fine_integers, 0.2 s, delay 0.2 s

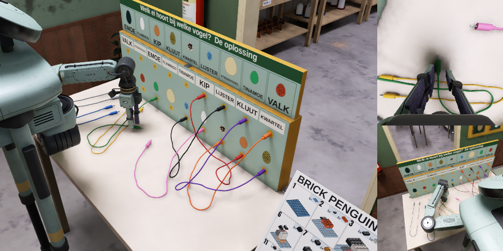R 576 149 36, 1 -2 -100, -81 -59 1, 26. Base. Camera -58 -990 922, 52 63 -58, 77 -64 0
57646,14915,3583,27848,-14210,235,2580,0,0,0

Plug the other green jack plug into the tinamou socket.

57669,14886,2011,27848,-14214,232,2580,16,0,-3
